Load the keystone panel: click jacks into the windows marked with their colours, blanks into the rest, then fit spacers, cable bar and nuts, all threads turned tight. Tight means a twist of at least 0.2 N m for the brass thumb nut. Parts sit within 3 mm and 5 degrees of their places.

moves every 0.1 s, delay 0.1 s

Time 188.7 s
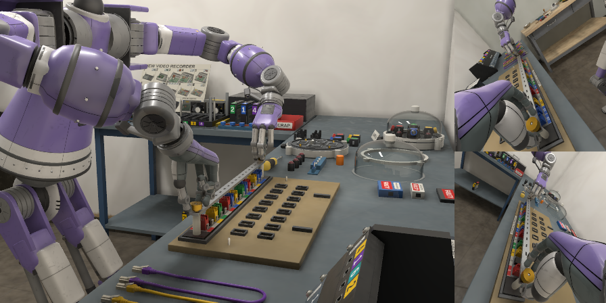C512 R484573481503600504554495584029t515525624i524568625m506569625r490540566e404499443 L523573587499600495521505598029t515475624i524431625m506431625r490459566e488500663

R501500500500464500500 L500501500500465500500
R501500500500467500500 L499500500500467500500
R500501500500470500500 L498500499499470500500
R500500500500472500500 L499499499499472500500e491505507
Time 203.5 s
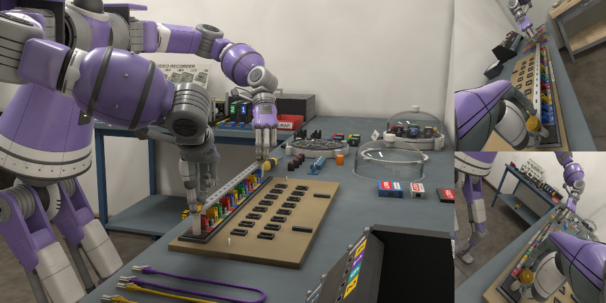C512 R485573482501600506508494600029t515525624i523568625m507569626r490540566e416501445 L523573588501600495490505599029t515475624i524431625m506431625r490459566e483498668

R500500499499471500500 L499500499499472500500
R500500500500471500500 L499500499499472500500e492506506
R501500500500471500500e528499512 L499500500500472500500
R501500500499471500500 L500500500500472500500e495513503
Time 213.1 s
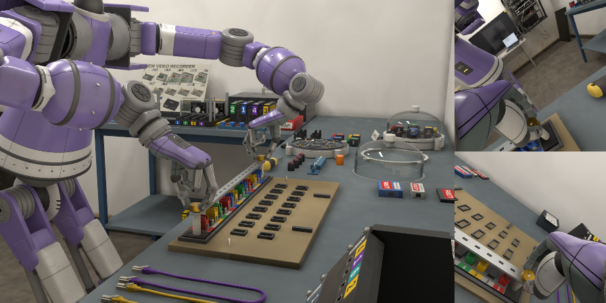C512 R485573482509600497590491458015t511532623i523561625m507562625r490543555e401508444 L523574587492600504590509457015t520468624i522438625m506439624r490457556e506502625

R500500500499524500500 L499500499501523500500
R500500500499512501500t513528488i498487495m498484492 L499500499500511500500t494484494i499510497m500505498
Rt508513496i499494498m499492497 Lt495493498i500504499m500503499
Rt501500500i500501500m500499500 Lt500501500i500499500m500501500
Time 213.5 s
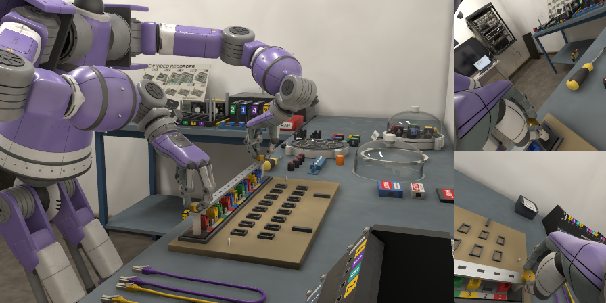C512 R485573482508600494574490434015t509532623i523561624m507563626r490543555e411514446 L523574587493600507574510433014t521467623i523439625m505438624r490457556e507501621

Rt501499500i500502500m501500500 Lt499502500i499498500m500499500
R499500499t502499500i500502500m500501499 Lt498502500i499497500m500498500
Rt502498500i500502500m500502499 Lt498502500i499497500m500497500
Rt502497500i500504500m500503499 Lt498504500i500496500m500496500
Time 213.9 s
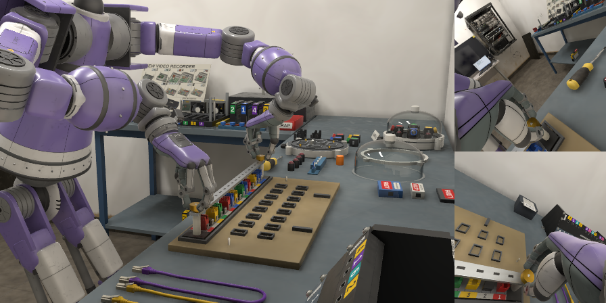C512 R485573482507600493574490434020t509529623i523563625m508565626r490543555e412515447 L523574587493600506574510433019t522470624i523435625m505436624r490457556e507501621

Rt504490501i500511501m499508500r500498505 Lt496509500i500493500m501493500r500502504
Rt504492501m499507500r500497506 Lt495508500i501494500r500501505
Rt504495500i500505500m499504500r500497507 Lm501495501r500501505
Rt502499500r500500506 Lt497501501r500501506
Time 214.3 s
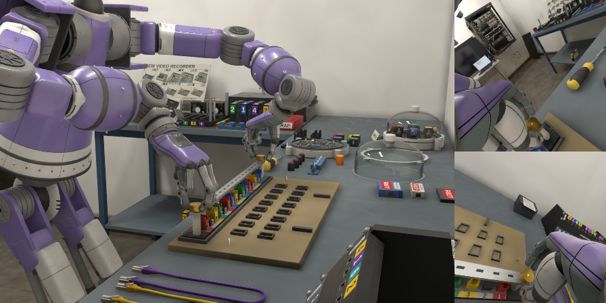C512 R485573482507600493574490433037t513521624i524573626m507572625r490540560e412515447 L523574587493600506574509433034t517478624i523429625m506429624r490458560e507501621

Ri500499500 Lr500501505
Lr500501504
Rr500500501
hold
Rt501501500i500499500m500499500 Lt500497500i500501500m500501500
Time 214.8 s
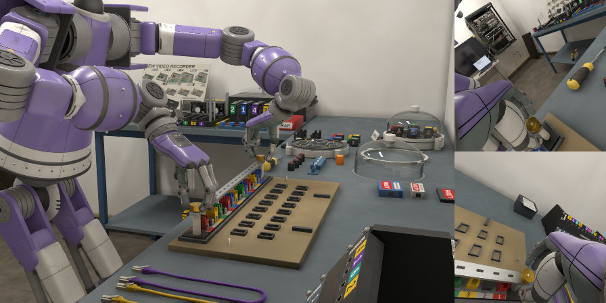C512 R485573482507600493574490433037t514521624i523573626m507573625r490540565e412515447 L523574587493600506574509433036t515479625i523428625m506428625r490460566e507501621

R500500500500492500500 L500500500500492500500t500496499
R500500499500481500500t501511499i500494499m499495499r500500499 L500500500500481500500t500487497i500505499m500506498r500500499e499500505
R499500499500470500500t500503500i500497500m500497500r500500501 L500500501500470500500t500499500i500502500m500503500r500500501
R499500499501462500500t501507499i500496499m500496499r500500499 L501499501500462500500t500492498i500504499m500504499r500500499
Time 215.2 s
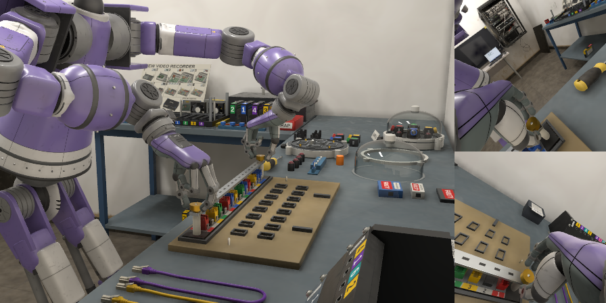C512 R485573482508600495586490449029t515526624i524569625m506570625r490540565e408513445 L523574587492600505586509449025t515471623i523431625m506431624r490460565e507502622

R499501499501457501500t500497500i500501500m500501500r500500501 L500500502500457500500t500504501i500500501m500499501r500500501e495504525
R499501499500455500500t500498500i500501500m500500501 L500500502500456500500
R500499499501461499500i500501501m500501501 L500500501499462500500t500505501
R500499499501468499500t500499501 L500500501499468500500
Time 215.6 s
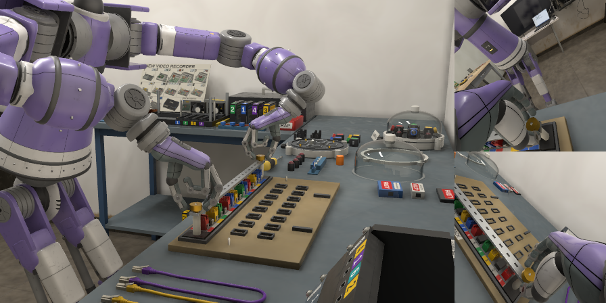C512 R484574482509600500599491509029t515525624i524569625m506569625r490540566e394505443 L523574587491600500599509509028t515474624i524431626m506431625r490460566e505503632

R501499499501472500500e503491499 L500500501500472500500t500501500e491498525
R501500499500474500500 L500500500500474500500
R501499499500474500500 L500500500499474500500
R500500500500478500500t500506500i500494500m500495500 L499500501499479500500t500495500i500506500m500505500
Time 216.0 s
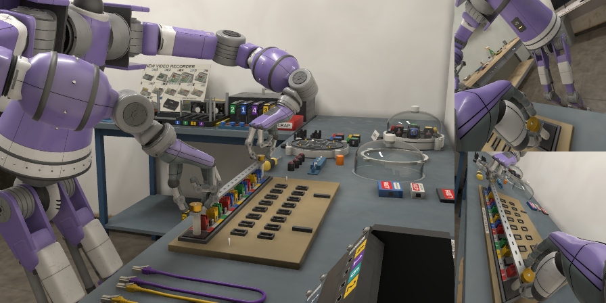C512 R484574481508600504587491549029t515525625i523569626m506569626r490540566e395502443 L523573587492600496586509550029t515475624i524431626m506431625r490460566e501503643

R501499501500488499500 L500499501499489500500
R500500501t500506500i500494500m500494500 Lt500495500i500506500m500505500
Rt500502500i500493500m500494500 Lt500499499i500502499m500501499
Rt500500499i500498500m500497500 Lt501488497i499507498m500505498r500500498
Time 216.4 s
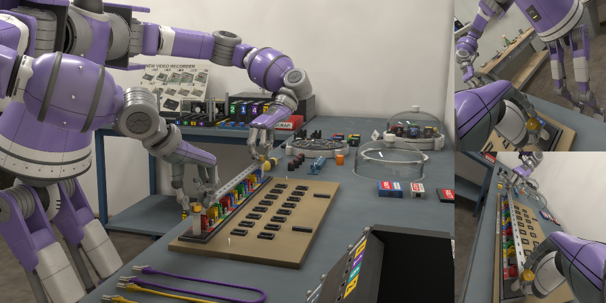C512 R485573481508600506578490562020t515529625i524564626m506564626r490540566e397502443 L523573587493600494578510562020t515471624i524437626m506436625r490460566e498503649

Rt501512496i499493497m500495497r500500499 Lt502478493i498511496m499510496r500500497
Rt502526491i498488495m499490494r500500497 L500500500t503473490i498514495m499513495
Rt504535485i497483493m499485492 Li498514495r500500497
R500500500500505500500t504533486r500500497 L500500499500506500500t502476491i498514495r500500497
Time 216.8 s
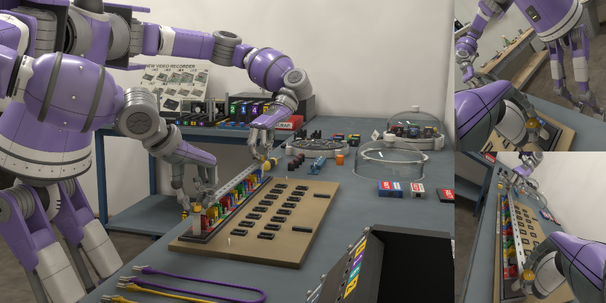C512 R485574481508600505578491562015t515531624i524561625m506562625r490540564e397502443 L523573587493600494578510562015t515468624i524438625m506437625r490460563e498504649

R500500500500516500500r500500497 L500500499500516500500t501481494i498512497m500509497e509498484
R500500500500524500500 L500500499500524500500t501483494i498511497m500508497r500500497
R500500500500527500500m499485493r500500497 L500500499501527500500t499483494
R500500500501528500500e492508501 L500500499501528500500t497484495i498509497m501506498r500499497
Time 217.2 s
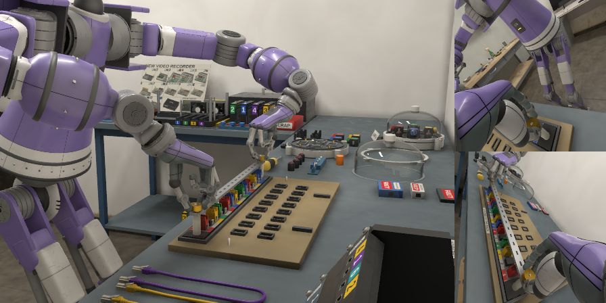C512 R484574482508600503591491540014t511533623i524561625m506563625r490540561e394502443 L523573587492600496591509540015t518469624i524438626m505438625r490460560e501503643

R501500499500529500500t511531486m499483492r500501497 L500500499500529500500t496485495
R501500499500530500500e500516502 L500500499500529500500t493487496i499509497m501504499r500499498
R501500500500539500500t515531487r500501498e509526504 L500501499500538500500t491489496i499509497m500503499r500499498
R501499501500549499500 L500500498500549500500t490489496i499508497e508494467
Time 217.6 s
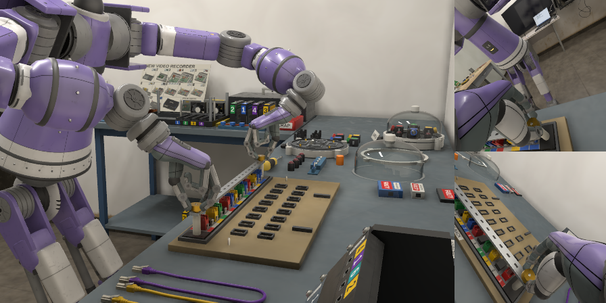C512 R484574482508600500600492497012t507534623i524561625m504561624r490541558e393507444 L523573587491600500600509497015t521469624i524438626m506438625r490459557e504504632

R501499501499548499500t518529487i496483493m501486494r500501498 L499500499501548500500t491490497i499507498r500499499
R501498501499539499500 L500500501501538499500t493487496i499509497r500499500
R500498501499524500500t522529487i496482493r500501499 L499500499500523500500t493483494i499510497m500506497
R501498503500510500500t513527488i497485494m500490494 L499500498500509500500t494487496i499508498m500505498
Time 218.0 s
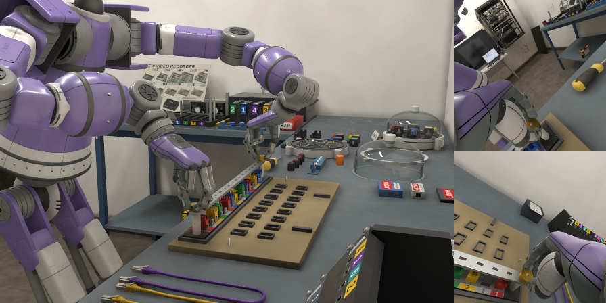C512 R484574481508599494579490439006t506538622i524561625m505556623r490542556e404519447 L523573587493600506578509439016t518469624i524438625m506438625r490457556e507502622

R501499504t510517493i497489496m500498498r500500502 Lt499495499i499503499m500502499
Rt509499500i498500498m501510502r500499505 L499500500t504501500i499500499m500499500
Rt509483504i499509500m501518504r500496507 Lt503502500i499500499m500498500
Rt509480504i500510500m501518504r500498507 Lt502502500i499499500m500497500
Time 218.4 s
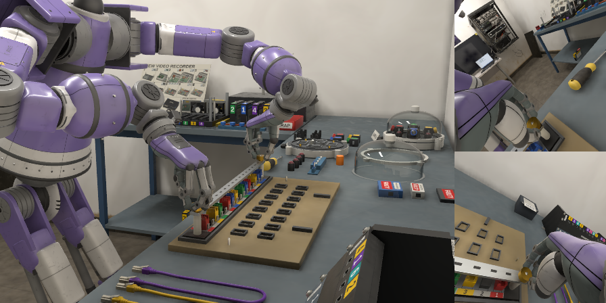C512 R484574481508599493575490435007t506539621i525564625m506558622r490542559e407521448 L523573587493600506576509436018t517470624i525436625m506438625r490457556e507501621

Rt511481503i499510500r500499506 Lt501502500i499499500m500497500
Rt504491501i499504500 Lt501505500i500495500m500494500r500501501
Rt501498500m500501500 Lt499509500i500492500m500493500r500502505
R500500500t499502500i500499500 Lt498506500r500502506
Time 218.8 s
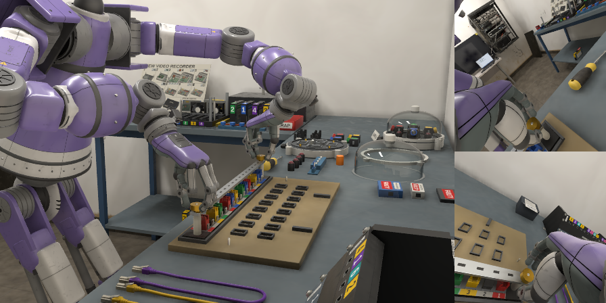C512 R485573482508599494576490436039t516519624i524574625m506573626r490540566e407521448 L523573587493600506576509436027t518474624i524433625m506432625r490458557e507501621

Lm501497500r500502506
Lt498500500i500499500r500501505
hold
Lm500499500
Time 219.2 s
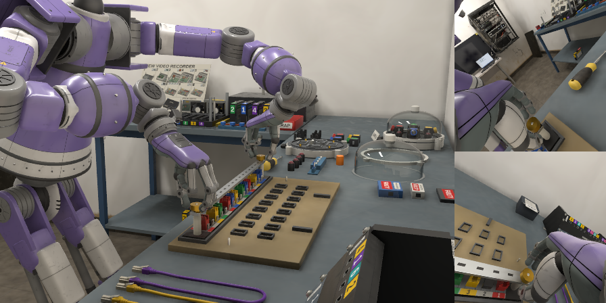C512 R485573482508600494576490436037t515521624i524573625m506573625r490540566e408521448 L523573587493600506576509436036t516479624i524427626m506428625r490460564e507501621

hold
Lr500500501
R500498500t500497500i500502500m500502500 L500499500t500503500i500498500m500498500
R499487497t500492500i500508500m500508500 L501487502t500508500i500492500m500492500
R497473493t500491500i500509500m500509500 L502472507t500509500i500491500m500491500e500483509
R492462478 L508461523e497470519
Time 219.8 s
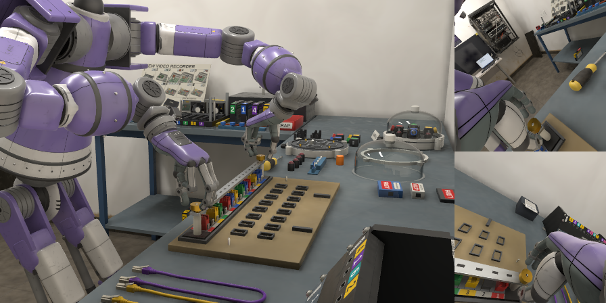C512 R484571481508600494576490436042t515518624i524575625m506576625r490540566e407520447 L523571587493600506576509436042t515482624i524425626m506425625r490460566e507500622

R486455462 L513456538e494466527
R488457467 L511458533e493473524
R493464483 L505465518e495479513
R498479493 L503478506e497487505
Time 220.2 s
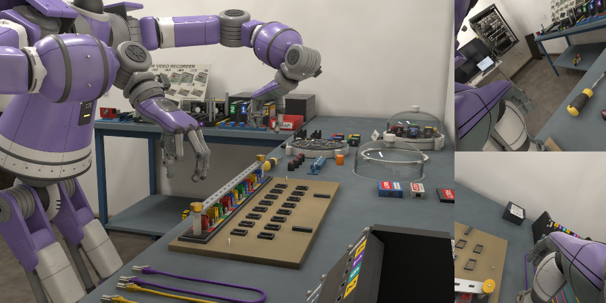C512 R480553469508599494576490436055t515512624i524582625m506582625r490540566e396507444 L527554599493600506576509436055t515488624i524418626m506418625r490460566e505488632

R500493497 Le499494500
L501499500
R500500500 L500500500
hold
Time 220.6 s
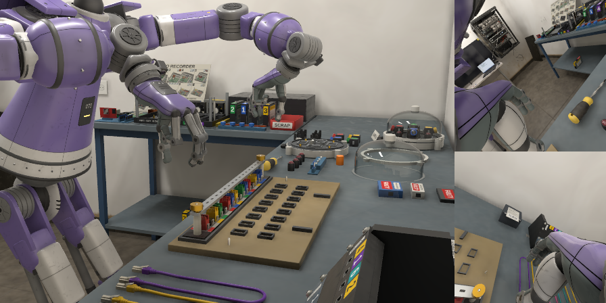C512 R479548468508600494576490436055t515512624i524582625m506582625r490540566e394505443 L528548601493600506576509436055t515488624i524418626m506418625r490460566e504484633

hold
hold
hold
hold
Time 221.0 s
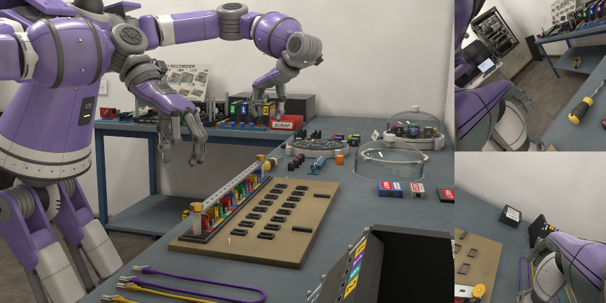C512 R479548468508600494576490436055t515512624i524582625m506582625r490540566e394505443 L528548601493600506576509436055t515488624i524418626m506418625r490460566e504484633

hold
hold
hold
hold
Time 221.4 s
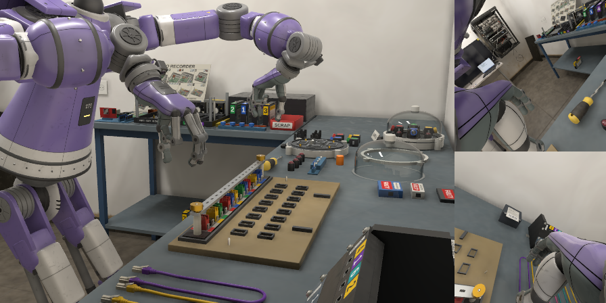C512 R479548468508600494576490436055t515512624i524582625m506582625r490540566e394505443 L528548601493600506576509436055t515488624i524418626m506418625r490460566e504484633

done
